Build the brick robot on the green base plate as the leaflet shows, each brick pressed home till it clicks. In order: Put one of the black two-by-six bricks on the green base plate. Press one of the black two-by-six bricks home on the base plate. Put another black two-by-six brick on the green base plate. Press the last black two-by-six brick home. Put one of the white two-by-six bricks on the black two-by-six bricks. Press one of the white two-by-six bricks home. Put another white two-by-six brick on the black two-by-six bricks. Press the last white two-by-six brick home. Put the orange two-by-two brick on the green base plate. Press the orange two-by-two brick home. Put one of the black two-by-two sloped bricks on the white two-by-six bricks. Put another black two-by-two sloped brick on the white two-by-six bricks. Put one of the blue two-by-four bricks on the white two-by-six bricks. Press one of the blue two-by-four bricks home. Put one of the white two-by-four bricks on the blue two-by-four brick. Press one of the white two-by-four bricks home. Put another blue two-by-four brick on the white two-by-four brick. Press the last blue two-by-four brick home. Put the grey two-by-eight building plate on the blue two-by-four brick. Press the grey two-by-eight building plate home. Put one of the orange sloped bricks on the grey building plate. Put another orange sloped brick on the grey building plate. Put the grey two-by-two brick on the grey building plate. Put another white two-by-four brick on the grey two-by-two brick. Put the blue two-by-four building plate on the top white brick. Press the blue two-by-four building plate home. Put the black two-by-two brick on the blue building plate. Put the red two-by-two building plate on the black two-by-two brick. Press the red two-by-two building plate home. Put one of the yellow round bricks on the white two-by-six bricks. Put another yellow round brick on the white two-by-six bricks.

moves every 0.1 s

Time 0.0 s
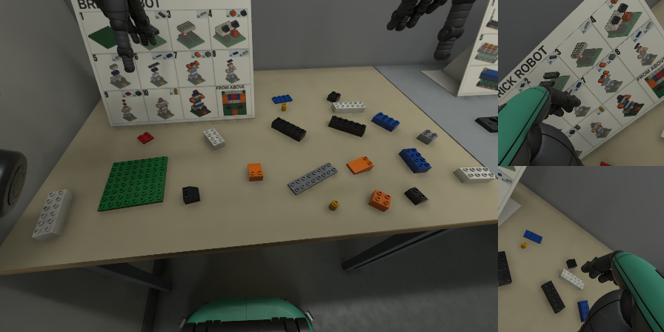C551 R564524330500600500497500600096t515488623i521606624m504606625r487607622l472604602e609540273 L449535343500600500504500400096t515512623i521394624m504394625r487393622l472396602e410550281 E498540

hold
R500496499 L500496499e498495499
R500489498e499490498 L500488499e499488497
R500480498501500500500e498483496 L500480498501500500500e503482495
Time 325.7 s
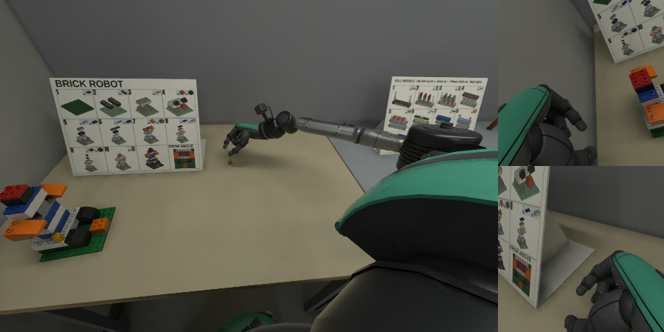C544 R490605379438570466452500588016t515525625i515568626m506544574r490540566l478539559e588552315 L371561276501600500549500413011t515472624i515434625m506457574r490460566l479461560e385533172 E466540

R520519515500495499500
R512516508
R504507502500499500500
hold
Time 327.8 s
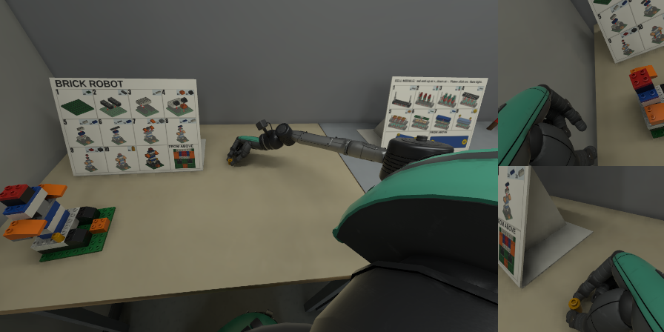C544 R490618379440571463448500585005t515531625i516558627m506544574r490540566l478539559e583560315 L371561276501600500549500413011t515472624i515434625m506457574r490460566l479461560e385533172 E466540

Rt501511496i502489495m500500497r500501498l501501498
Rt502517493i503484492r500500497
Ri503484493m500500497l501501497
Rt502518494i503483493m500500497r500500497
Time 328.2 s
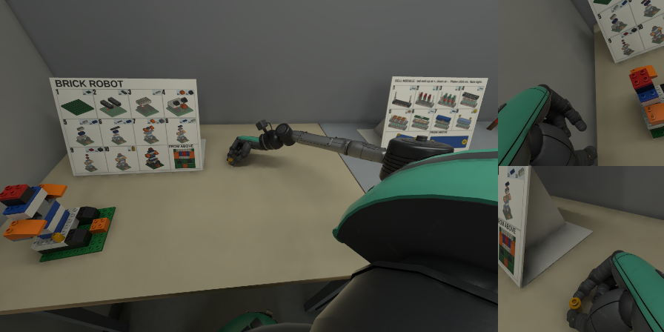C544 R490618379440571463448500585003t515532624i517557625m507544571r490540563l479540556e583560315 L371561276501600500549500413011t515472624i515434625m506457574r490460566l479461560e385533172 E466540

Rm500500497r500500497l500500498
Rm500500497l500500498
Rm500500497r500500497l500500498
R500499500
R500497500m500500497r500501497l500501498
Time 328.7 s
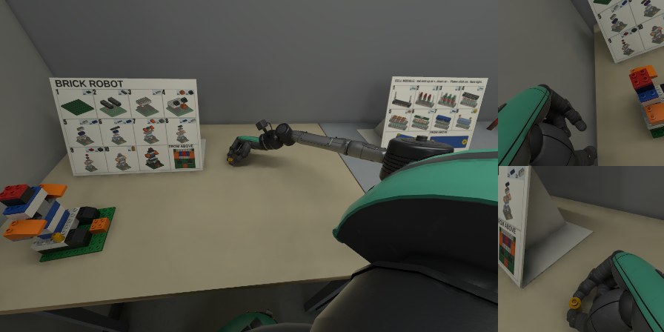C544 R490618379440571463448500585003t515533624i517557625m507544567r490540559l478540554e583560315 L371561276501600500549500413011t515472624i515434625m506457574r490460566l479461560e385533172 E466540

R500494500
R500491499m500500497r500501498l500501498
R500485499
R498477498
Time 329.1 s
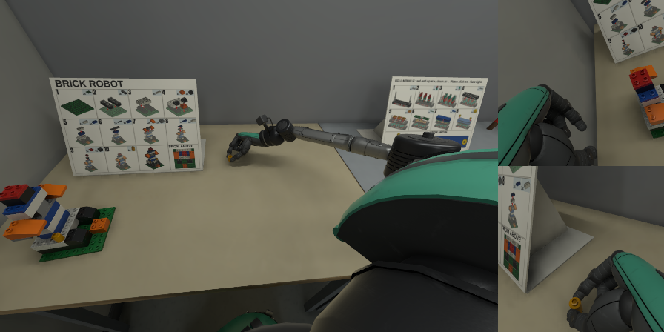C544 R490613379440571464448500585003t515533624i517557625m507544563r490541557l478541551e585558315 L371561276501600500549499413011t515472624i515434625m506457574r490460566l479461560e385533172 E466540

R492474491500499500500m500501499r500501499l500501499
R483476481500498500500
R473481474500496500500e500491503
R466486471500496500500e494495506
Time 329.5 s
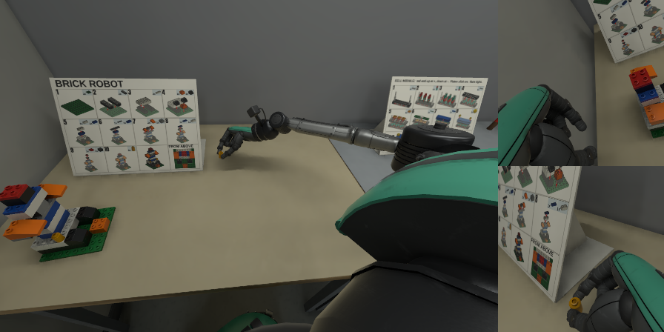C544 R481604370442571462445500583004t515533624i517557625m507545563r490542556l478542551e586553316 L371561276501600500549500413011t515472624i515434625m506457574r490460566l479461560e385533172 E466540

R462490469500496500500e491498507
R461493468500496500500
R460495470500496501500
R459496471500496501500
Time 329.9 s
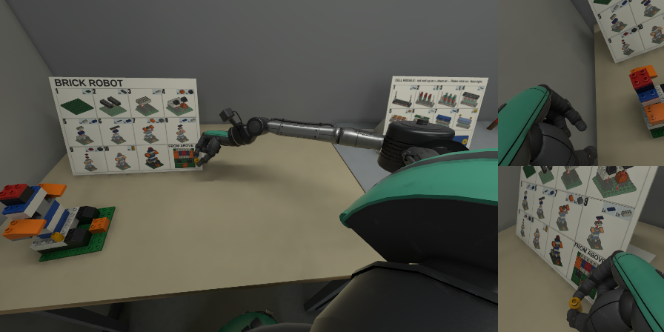C544 R464601356444571458440500580004t515533624i517557625m507545563r490542556l478542551e581553319 L372561276501600500549500413011t515472624i515434625m506457574r490460566l479461560e385533172 E466540

R458497472500496500500
R458498473500496500500
R457499474500496500500e470505510
R457499474500497500500
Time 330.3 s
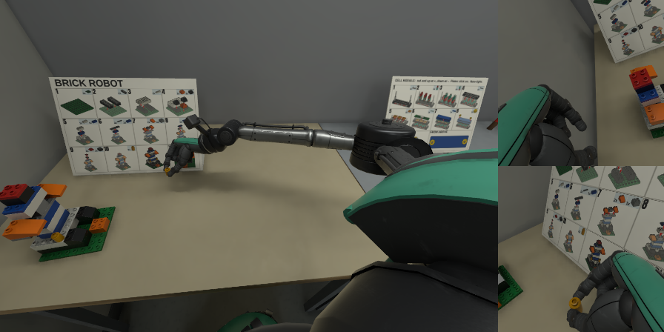C544 R445600345446571454435500576004t515533624i517557625m507545563r490542556l478542551e569556323 L372561276500600500549500413011t515472624i515434625m506457574r490460566l479461560e385533172 E466540

R457499475500497500500
R457500476500496500500
R455500477501496500500
R455501478501497500500
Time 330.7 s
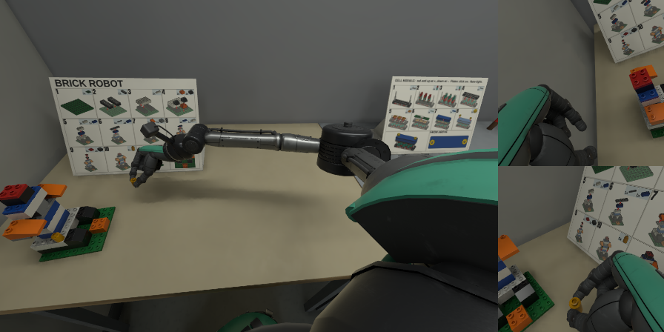C544 R425601334449571451431500572004t515533624i517557625m507545563r490542556l478542551e552560325 L372561276500600500549499413011t515472624i515434625m506457574r490460566l479461560e385533172 E466540

R455502479500497500500t503517495i502483494r500501500e457504499
R455502480500497500500e457502497
R458503480501497500500e458503494
R462505481501497500500e462504491
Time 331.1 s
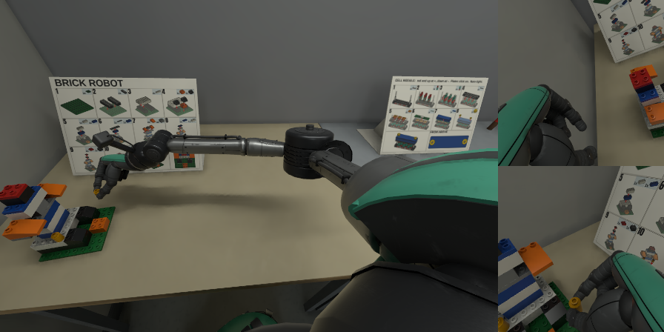C544 R406602325452571449427500568004t516533624i516558626m507545563r490543556l478542551e533562324 L372561276501600500549499413011t515472624i515434625m506457574r490460566l479461560e385533172 E466540

R467506483e467503490
R473507483500499501500
R482506488
R493503495
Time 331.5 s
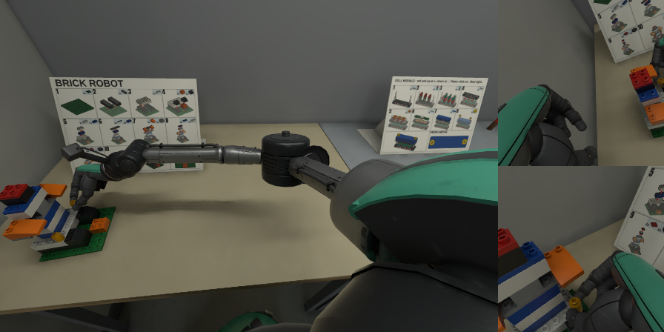C544 R396605319453571448426500567004t516533624i516558626m507545563r490543556l478542551e521563320 L372561276501600500549500413011t515472624i515434625m506457574r490460566l479461560e385533172 E466540

hold
hold
hold
R500500500
R499500500
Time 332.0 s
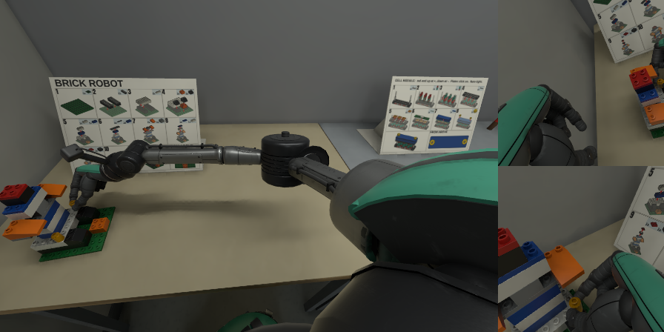C544 R396605319452571448426500567004t516533624i516558626m507545563r490543556l478542551e521564320 L372561276501600500549500413011t515472624i515434625m506457574r490460566l479461560e385533172 E466540

R496500499
R494501499501500500500
R494501499
R497501499
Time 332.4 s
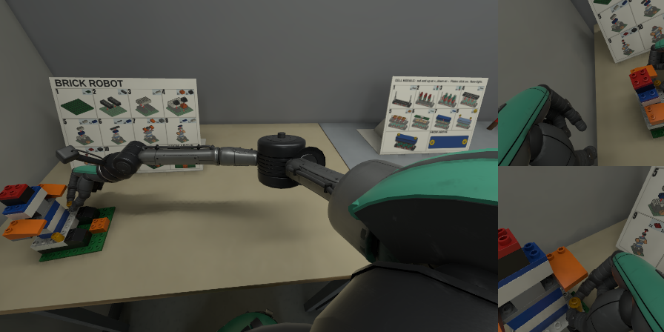C544 R394606319453571448426499567004t516533624i516558626m507545563r490543556l478542551e519564319 L372561276501600500549500413011t515472624i515434625m506457574r490460566l479461560e385533172 E466540

R499501500
Rt500517495i503482493
R500502500
R500503500
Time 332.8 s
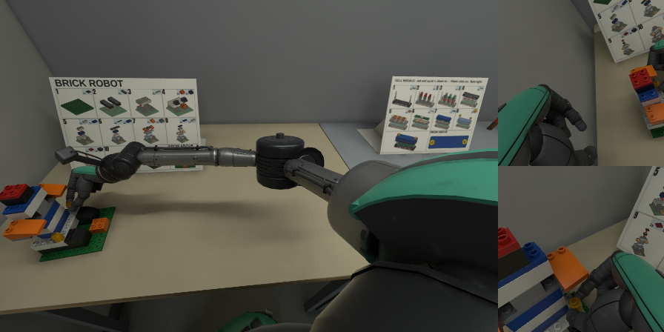C544 R394606319453571449426499567004t515533624i516558626m507545563r490543556l478542551e518564318 L372561276501600500549500413011t515472624i515434625m506457574r490460566l479461560e385533172 E466540

hold
hold
R500499500
R500498500
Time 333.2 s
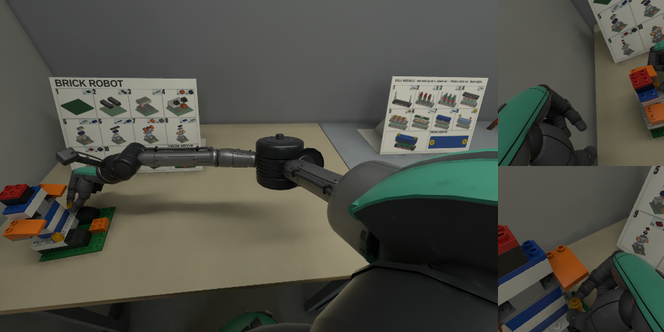C544 R394607319453571449426499567004t515533624i516558626m507545563r490543556l478542551e518564318 L372561276501600500549500413011t515472624i515434625m506457574r490460566l479461560e385533172 E466540

R500498500499500500500
R499499500497500500500
R499501500
R500502500
